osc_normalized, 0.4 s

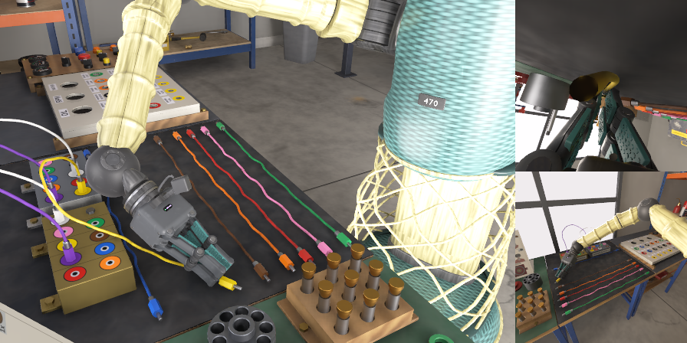R 811 -81 30, -15 84 -52, -98 -18 0, 8. Base. Camera 1183 324 531, -66 -56 -51, -65 76 0

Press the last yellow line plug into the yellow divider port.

[0.026, -0.023, 0.243, -0.198, -0.033, 0.040, 1.00, 0.000, 0.000, 0.000]
